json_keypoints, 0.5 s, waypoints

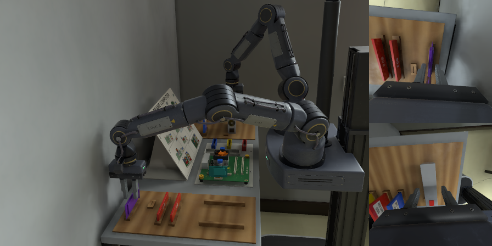R 334 -405 117, 0 0 -100, -100 -2 0, 56. L 636 381 64, 0 -1 -100, 100 -2 0, 24. Base. Camera 257 1326 679, 18 -92 -35, -98 -17 -5
{"right": {"points": [334.1, -405.0, 236.6, 371.8, -404.0, 116.5, 296.1, -405.6, 116.6]}, "left": {"points": [635.9, 381.4, 183.8, 657.6, 380.1, 63.8, 613.9, 381.0, 63.9]}, "base": [0.0, 0.0, 0.000]}

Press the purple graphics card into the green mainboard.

{"right": {"points": [334.0, -405.2, 237.2, 371.7, -404.2, 117.2, 296.0, -405.8, 117.3]}, "left": {"points": [636.1, 381.0, 164.2, 657.4, 380.4, 44.1, 613.7, 381.3, 44.3]}, "base": [-0.2, -0.3, 0.000]}
